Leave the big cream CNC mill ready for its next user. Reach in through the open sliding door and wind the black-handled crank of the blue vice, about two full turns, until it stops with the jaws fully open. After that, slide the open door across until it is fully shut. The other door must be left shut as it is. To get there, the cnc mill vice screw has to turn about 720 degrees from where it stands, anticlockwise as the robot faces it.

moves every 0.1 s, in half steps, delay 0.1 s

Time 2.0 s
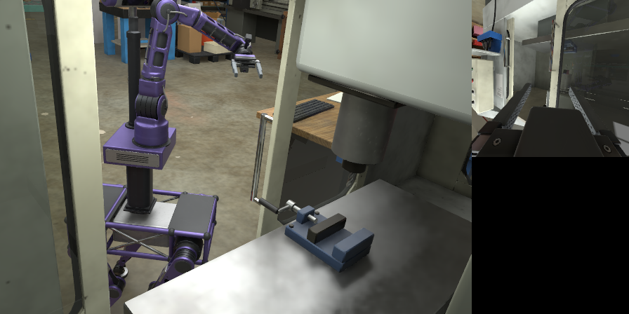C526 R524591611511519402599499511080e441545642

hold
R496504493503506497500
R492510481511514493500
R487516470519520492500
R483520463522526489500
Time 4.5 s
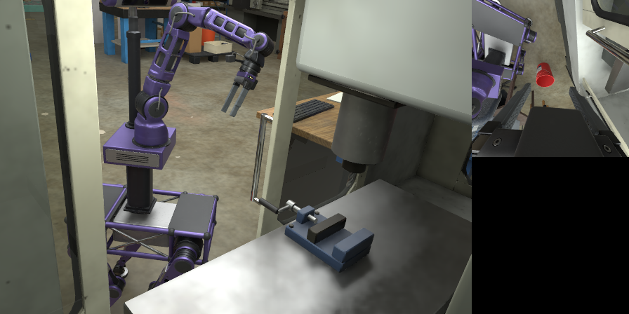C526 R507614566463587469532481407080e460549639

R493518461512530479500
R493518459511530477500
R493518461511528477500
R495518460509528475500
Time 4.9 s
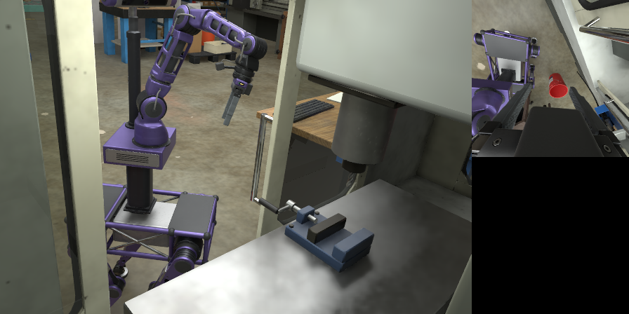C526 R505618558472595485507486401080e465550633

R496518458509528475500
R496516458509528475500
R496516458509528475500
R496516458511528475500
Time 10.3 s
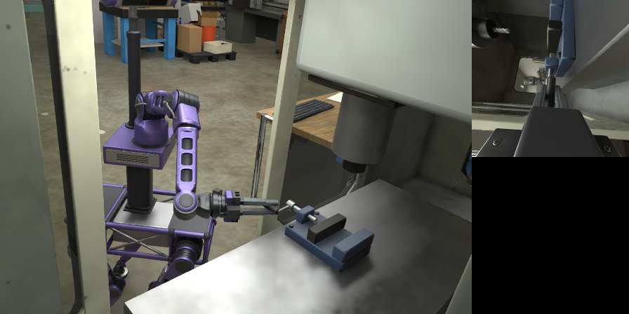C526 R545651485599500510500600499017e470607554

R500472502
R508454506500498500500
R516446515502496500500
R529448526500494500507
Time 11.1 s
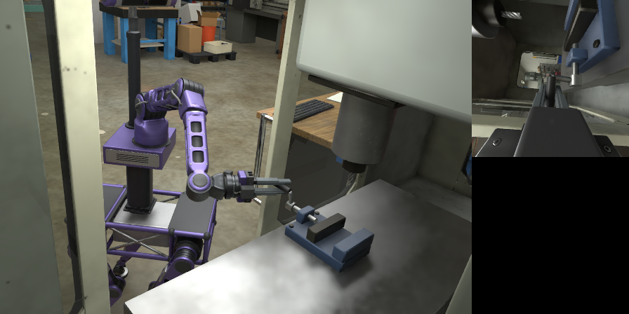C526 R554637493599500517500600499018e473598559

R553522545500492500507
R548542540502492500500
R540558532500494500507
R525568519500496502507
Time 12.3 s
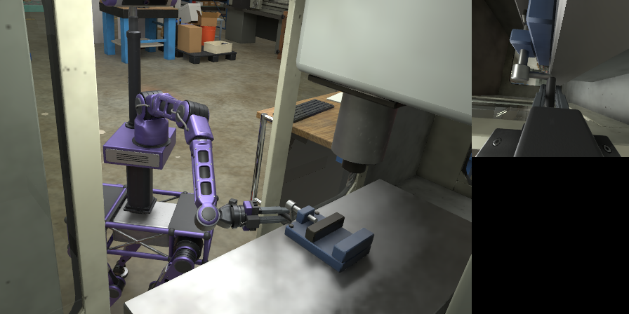C526 R559664497598500520500600499018e478615555

R444484451500510500507
R449466456500510500500
R457450465502508500507
R470440476502504498507
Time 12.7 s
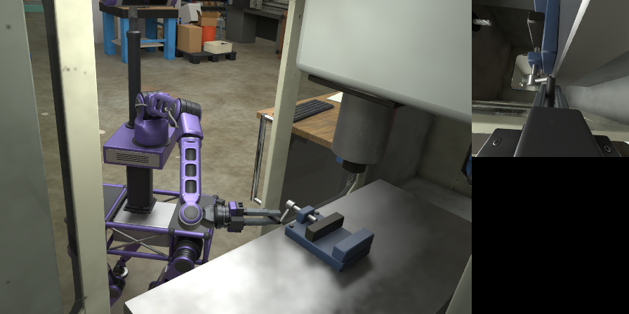C526 R547659487599500512500600499017e472613553

R483430488e495460513
R501428504
R516432517500498500500
R534438531502496498500
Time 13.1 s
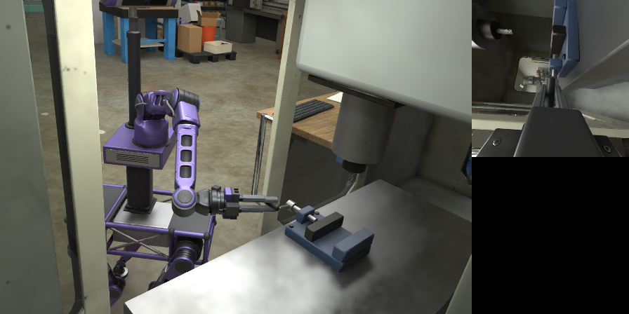C526 R545646485599501511499600499018e470605554

R544448539502492498500
R551470544500490500500
R556482549500490498500
R559502550502490500500
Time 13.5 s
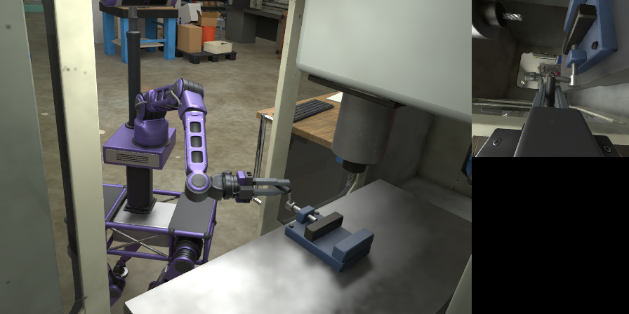C526 R554637492599500516500600499018e473598559

R556518549500490500500
R551536544500492500500
R543552535502492500500
R530562524
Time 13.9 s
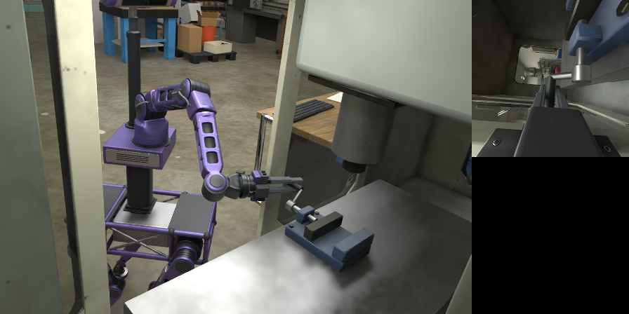C526 R564641502598500522500600499017e478599562

R517572512e519546492
R500574498
R486572485500502502500
R469564472500506502500
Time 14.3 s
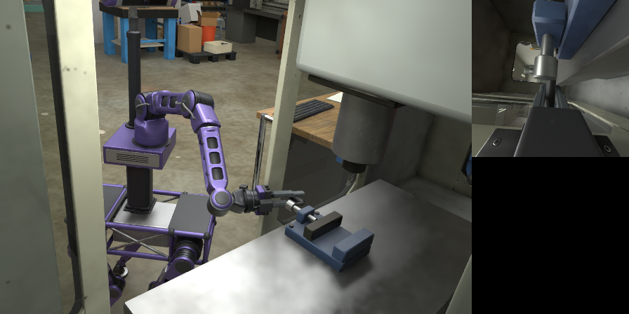C526 R567653504597500524501600499018e481607560

R459556462500508500500
R448538454500510500500
R444524451500510502500
R441504450500510500500
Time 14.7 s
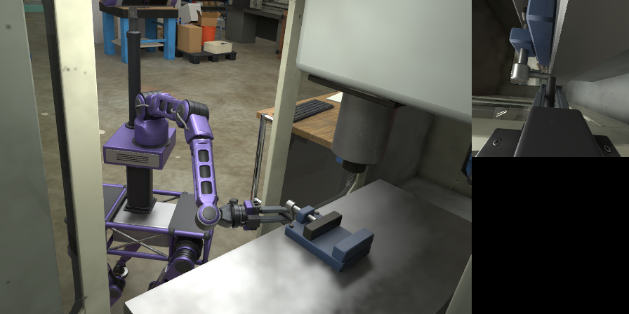C526 R558664496598500519500600499018e477614556

R444488451502510498500
R447470455502510500500
R454458461500508500500e481476496
R468450475e488472503
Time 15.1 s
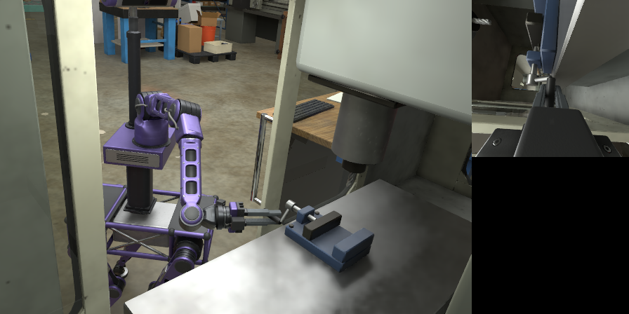C526 R548660487599500513500600499017e472613553

R480450484502504500500
R490454494
R498468502
R503484503
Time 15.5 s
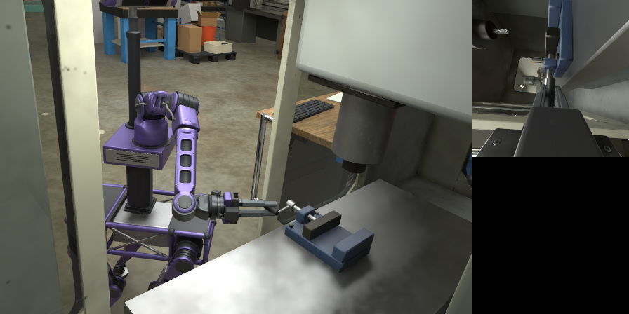C526 R545651484599500511500600499017e470608553

hold
hold
R503492503500500498523
hold
hold
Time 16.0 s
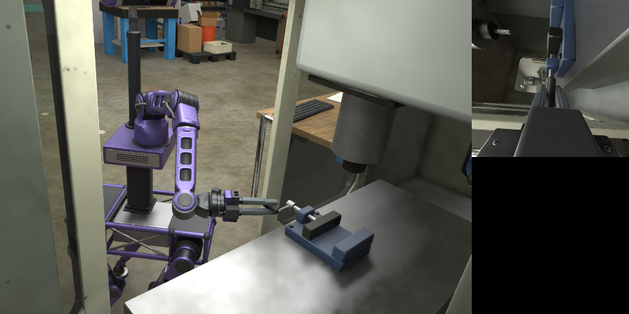C526 R545650485599500511501600499027e470606554

hold
R481502498498500502503
R450500495497500505500
R420496490494502510504
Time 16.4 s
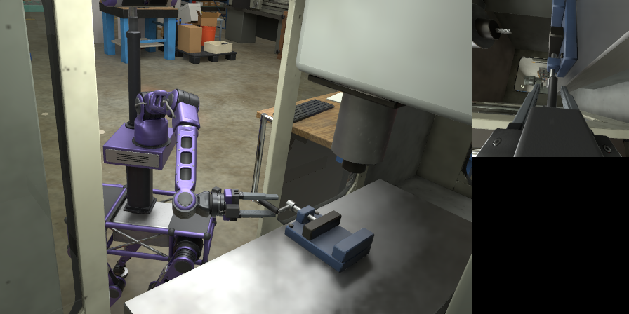C526 R544650485599500511500600499043e469606554

R405496489489504515500
R403492487485506522504e480456511
R407490487482506527500e488454517
R413486489480504529503
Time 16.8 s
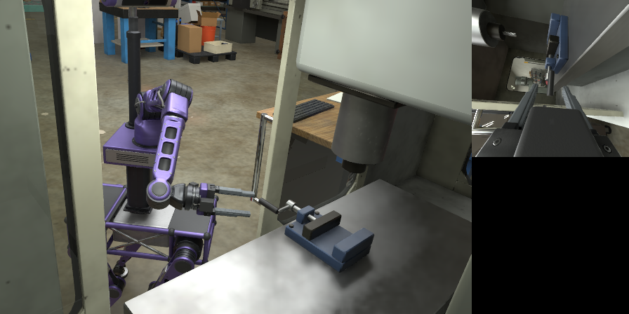C526 R525649482599512507489599491051e464598555

R418486490478506530500
R422488489478506530500
R427486488480506529500
R427486488480506529504
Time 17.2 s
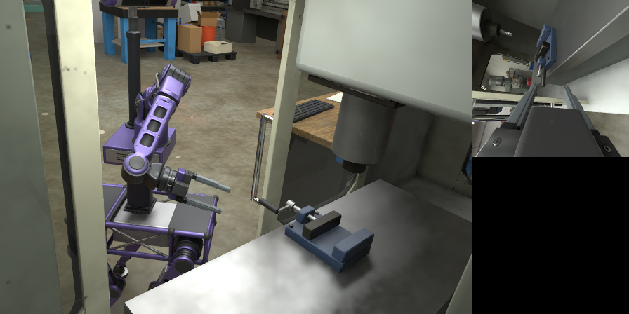C526 R507646480594533499468592477054e461588559

R427484488478506528500e502466526
R426484488480506527500e502470526
R427484486480508529500e500472525
R425482486480508529503e500472525
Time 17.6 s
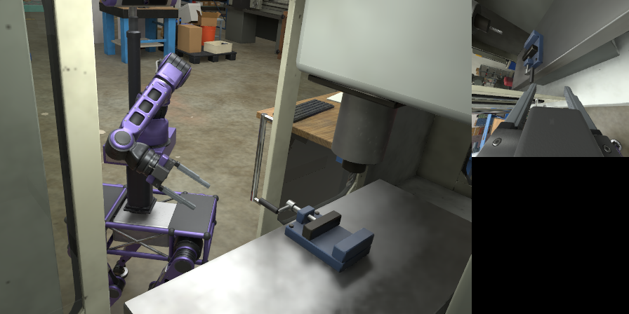C526 R491643477585551488448578465058e460580564

R427480484478506530500e501474522
R424480483478506530500
R424478481480506529500
R425476478480508529500
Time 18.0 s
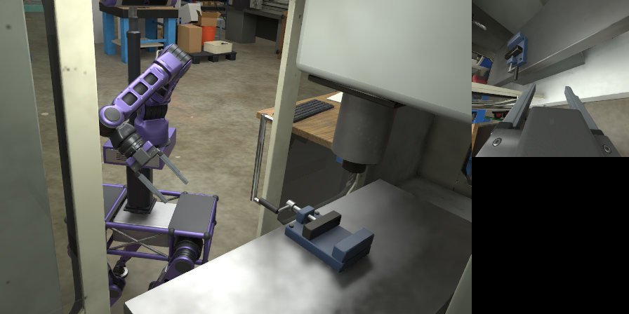C526 R474638473572565474431559457061e460575569

R423476477480508529500
R423476477480506529503e503490514
R422474473478506530500e504494509
R423472470478508530500e502494508
